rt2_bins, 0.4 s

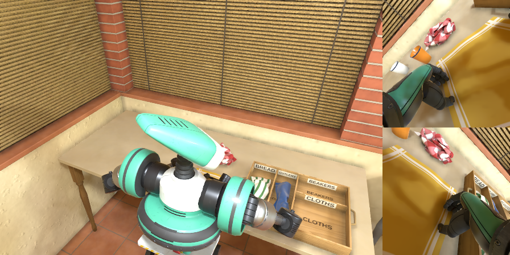R 414 -57 817, 0 1 -100, 100 -7 0, 43, tips 15 17 124, 21 76 125, 4 76 125, -13 77 121, -28 78 109. L 426 176 816, 0 0 -100, -100 6 0, 44, tips 14 -18 124, 21 -76 126, 4 -76 126, -12 -77 121, -28 -78 109. Base. Camera -594 -336 1915, 76 37 -54, 43 -90 -1

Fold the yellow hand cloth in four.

0 127 128 123 128 128 128 140 128 128 128 128 128 128 128 128 128 128 128 128 128 128 128 128 128 123 127 129 128 139 128 128 128 128 128 128 128 127 128 128 128 128 128 128 128 128 128 128
